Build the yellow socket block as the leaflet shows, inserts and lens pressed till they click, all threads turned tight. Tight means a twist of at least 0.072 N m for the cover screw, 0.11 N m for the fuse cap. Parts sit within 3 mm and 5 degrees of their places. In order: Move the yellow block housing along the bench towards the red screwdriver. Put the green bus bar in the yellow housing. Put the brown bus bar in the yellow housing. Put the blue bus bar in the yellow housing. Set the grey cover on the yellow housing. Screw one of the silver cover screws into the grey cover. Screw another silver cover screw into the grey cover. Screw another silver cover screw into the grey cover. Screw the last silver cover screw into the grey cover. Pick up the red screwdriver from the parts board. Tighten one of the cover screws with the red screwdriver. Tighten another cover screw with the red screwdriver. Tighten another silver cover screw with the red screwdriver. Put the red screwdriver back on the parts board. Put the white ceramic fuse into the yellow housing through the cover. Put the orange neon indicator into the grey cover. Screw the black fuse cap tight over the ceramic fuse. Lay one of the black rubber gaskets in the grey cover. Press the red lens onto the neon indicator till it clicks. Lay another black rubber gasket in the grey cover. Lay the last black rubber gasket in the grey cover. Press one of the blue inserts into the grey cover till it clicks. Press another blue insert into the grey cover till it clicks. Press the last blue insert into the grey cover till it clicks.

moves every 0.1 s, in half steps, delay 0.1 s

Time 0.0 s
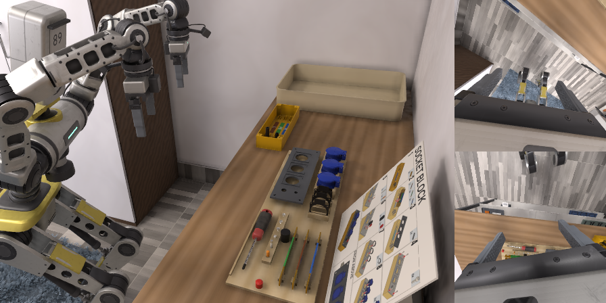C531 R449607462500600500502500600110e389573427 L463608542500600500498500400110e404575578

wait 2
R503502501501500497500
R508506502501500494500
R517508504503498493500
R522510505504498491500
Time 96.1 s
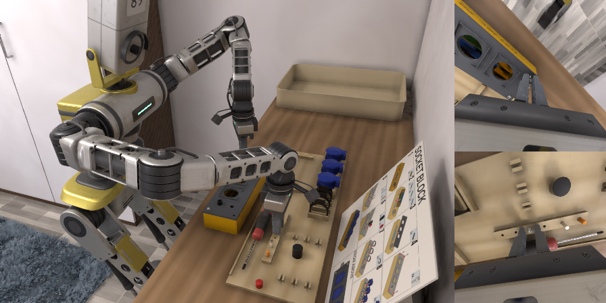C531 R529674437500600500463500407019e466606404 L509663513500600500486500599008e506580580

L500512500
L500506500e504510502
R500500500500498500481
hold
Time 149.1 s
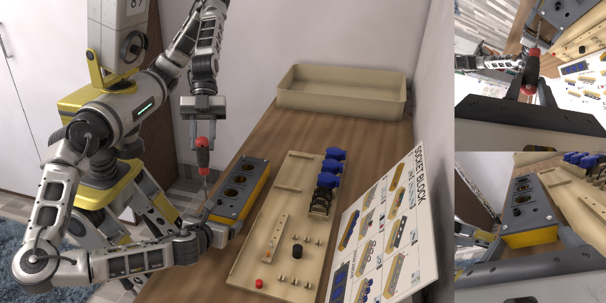C531 R493672448535537586593500463095e405642381 L483618448497570429600501497032e490552554

hold
L502506508497500499500
L502514515
L500514512497500499500
L500514504
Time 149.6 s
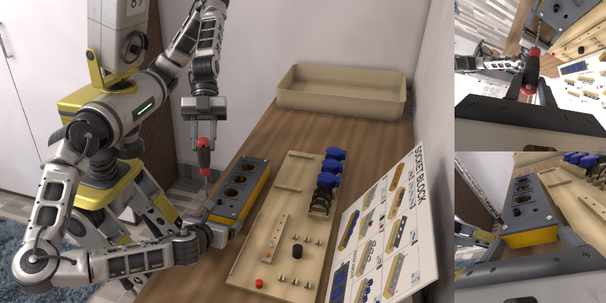C531 R493672448535537586593500463095e405642381 L483620449497569428600501497032e489552555

L500514500
L500512500500504500500
L500510500500522500500
L502510499502540499500
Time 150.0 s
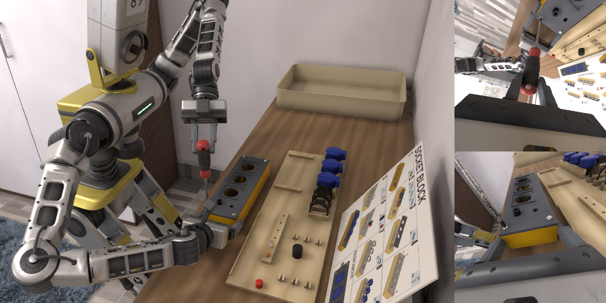C531 R493672448535537586593500463095e405642381 L483621450496568427600501495032e490552555

L504510500503546501500
L503508501500548500500
L501508502500550500500
L501508502500550500500
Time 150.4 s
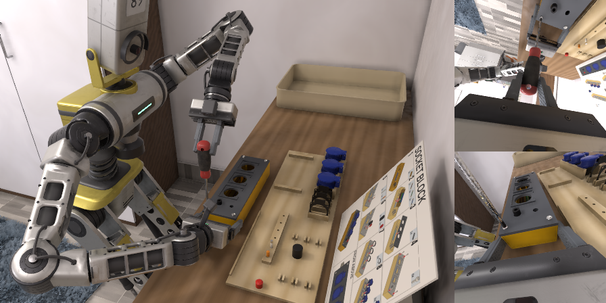C531 R493672448535537586593500463095e405642381 L483622450473568432593501464032e509574558

L500508500499552498500
L497508499499552498500
L497508499499552498500
L497508499499550498500e505530447
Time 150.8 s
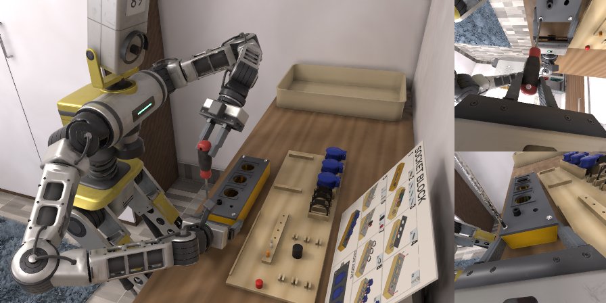C531 R493672448535537586593500462095e405642381 L484622450451568446575501434032e515589551

L498508501500534500500
L498508501
hold
hold
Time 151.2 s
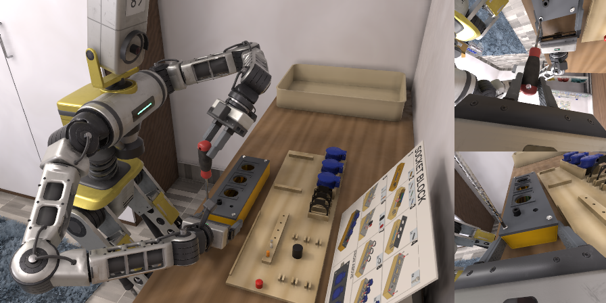C531 R493672448535537586593500462095e405642381 L484622450440568458559501419032e516592545

L497508499499494498500
L497506499499486498500
L500498500500488500500
L503488498502492499500
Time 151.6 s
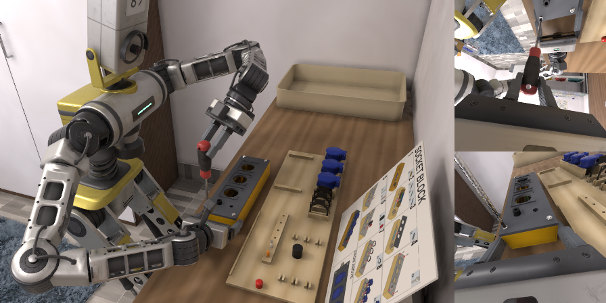C531 R493672448535537586593500462095e405642381 L483622450443568455563501422032e516592546

L515478491502480499500
L531476481500458500500
L553486472498430501500
L568496465499410498500e465416531
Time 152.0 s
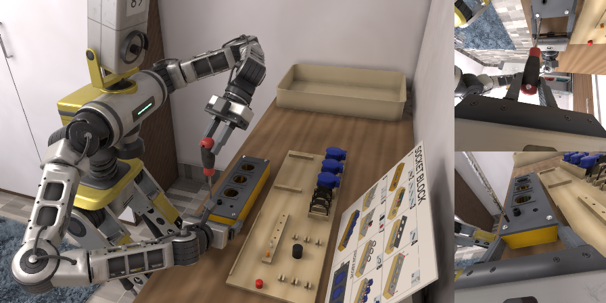C531 R493672448535537586593500463095e405642381 L487618447452569446576501434032e514587549

L560498472500420500500e455408511
L544498480498442501500e456424497
L524500490500470500500
L508500498500490500500
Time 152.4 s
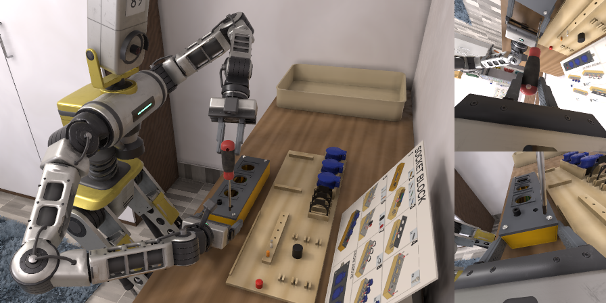C531 R493672448535537586593500463095e405642381 L499618441488568428599501485032e506571552

L503498501
hold
hold
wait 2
L500508507
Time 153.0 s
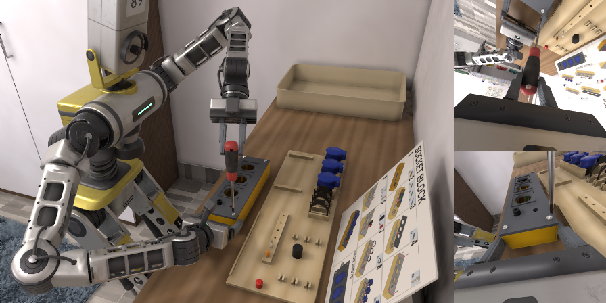C531 R493672448535537586593500463095e405642381 L500618441492568427599501489032e505569552

L500516512
L499516510
L499516503
L500514500
